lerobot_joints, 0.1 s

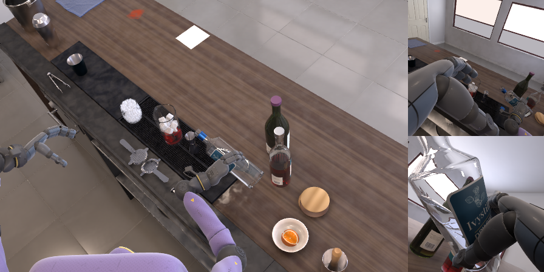R joints 39 12 -43 73 -60 -99 89, 589 -318 1198, 42 -71 -56, 17 -55 82, 70, tips 20 -5 105, 26 80 107, 7 80 107. L joints 75 36 -26 109 77 -86 78, 470 135 1537, -1 -80 -60, -100 1 0, 83, tips 17 11 104, 26 -92 107, 7 -92 107. Torso joints 581. Camera -189 -433 2472, 57 14 -81, 2 -99 -16
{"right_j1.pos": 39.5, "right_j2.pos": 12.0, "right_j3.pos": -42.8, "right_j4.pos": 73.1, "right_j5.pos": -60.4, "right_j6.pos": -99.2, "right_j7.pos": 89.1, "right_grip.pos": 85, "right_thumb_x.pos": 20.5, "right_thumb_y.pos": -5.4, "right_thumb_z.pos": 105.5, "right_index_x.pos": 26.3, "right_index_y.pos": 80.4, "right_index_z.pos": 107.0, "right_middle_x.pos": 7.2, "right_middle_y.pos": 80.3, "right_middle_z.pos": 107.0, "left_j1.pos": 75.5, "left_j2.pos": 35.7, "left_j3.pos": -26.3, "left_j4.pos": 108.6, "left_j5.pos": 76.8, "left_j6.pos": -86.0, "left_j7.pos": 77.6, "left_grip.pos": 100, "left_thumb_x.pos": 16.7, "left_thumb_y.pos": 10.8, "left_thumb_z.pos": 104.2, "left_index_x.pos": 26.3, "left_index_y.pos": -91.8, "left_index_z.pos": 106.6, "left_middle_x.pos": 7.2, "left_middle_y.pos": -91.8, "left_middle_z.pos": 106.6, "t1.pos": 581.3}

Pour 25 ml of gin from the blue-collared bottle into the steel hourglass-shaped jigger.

{"right_j1.pos": 43.1, "right_j2.pos": 6.7, "right_j3.pos": -44.6, "right_j4.pos": 61.1, "right_j5.pos": -61.7, "right_j6.pos": -98.0, "right_j7.pos": 90.0, "right_grip.pos": 67, "right_thumb_x.pos": 22.4, "right_thumb_y.pos": 29.7, "right_thumb_z.pos": 106.4, "right_index_x.pos": 26.3, "right_index_y.pos": 57.8, "right_index_z.pos": 104.1, "right_middle_x.pos": 6.2, "right_middle_y.pos": 68.1, "right_middle_z.pos": 106.0, "left_j1.pos": 75.4, "left_j2.pos": 35.8, "left_j3.pos": -26.2, "left_j4.pos": 108.8, "left_j5.pos": 76.8, "left_j6.pos": -86.0, "left_j7.pos": 77.7, "left_grip.pos": 100, "left_thumb_x.pos": 16.7, "left_thumb_y.pos": 10.8, "left_thumb_z.pos": 104.2, "left_index_x.pos": 26.3, "left_index_y.pos": -91.7, "left_index_z.pos": 106.6, "left_middle_x.pos": 7.2, "left_middle_y.pos": -91.7, "left_middle_z.pos": 106.6, "t1.pos": 581.5}
